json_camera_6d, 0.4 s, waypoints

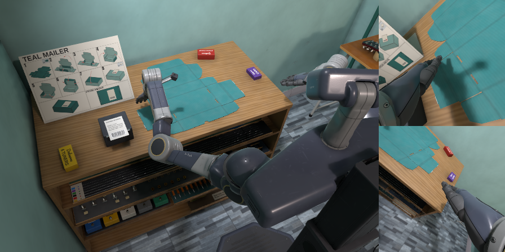R 473 -133 1307, 4 71 70, -50 -59 63, 27, tips 56 104 74, 26 141 100, 5 150 106, -17 145 97, -40 122 85. L -151 -66 1341, 14 84 53, 45 42 -79, 28, tips 55 -104 74, 27 -141 100, 4 -154 102, -18 -145 97, -40 -123 85. Base. Camera 1839, 1 -66 -75
{"right": {"position": [0.473, -0.133, 1.307], "rotation": [-0.866, 0.376, -0.329, -0.498, -0.592, 0.634], "gripper": 0.027, "thumb": [0.056, 0.104, 0.074], "index": [0.026, 0.141, 0.100], "middle": [0.005, 0.150, 0.106], "ring": [-0.017, 0.145, 0.097], "little": [-0.040, 0.122, 0.085]}, "left": {"position": [-0.151, -0.066, 1.341], "rotation": [0.883, -0.348, 0.315, 0.448, 0.425, -0.787], "gripper": 0.028, "thumb": [0.055, -0.104, 0.074], "index": [0.027, -0.141, 0.100], "middle": [0.004, -0.154, 0.102], "ring": [-0.018, -0.145, 0.097], "little": [-0.040, -0.123, 0.085]}, "base": [0.000, 0.000, 0.000]}

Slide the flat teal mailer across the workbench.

{"right": {"position": [0.389, -0.171, 1.347], "rotation": [-0.797, 0.456, -0.395, -0.595, -0.487, 0.639], "gripper": 0.027, "thumb": [0.056, 0.104, 0.074], "index": [0.026, 0.144, 0.097], "middle": [0.005, 0.153, 0.102], "ring": [-0.017, 0.145, 0.098], "little": [-0.040, 0.122, 0.085]}, "left": {"position": [-0.151, -0.062, 1.348], "rotation": [0.883, -0.350, 0.313, 0.448, 0.427, -0.786], "gripper": 0.028, "thumb": [0.055, -0.104, 0.075], "index": [0.027, -0.144, 0.096], "middle": [0.004, -0.154, 0.102], "ring": [-0.017, -0.145, 0.098], "little": [-0.040, -0.123, 0.085]}, "base": [0.000, 0.000, 0.000]}
